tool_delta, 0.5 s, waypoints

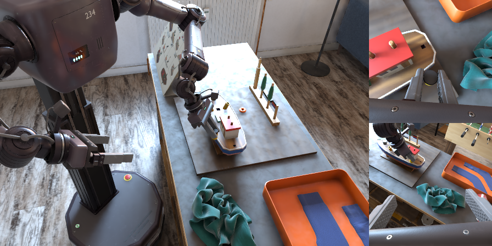R -171 543 479, 74 52 44, 63 -28 -72, 110. L 101 785 765, 53 82 -21, -35 -1 -94, 21. Base. Camera 945, -1 69 72, 100 1 0

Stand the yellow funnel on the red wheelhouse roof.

R500500500 L566449474503500496480 B500500500
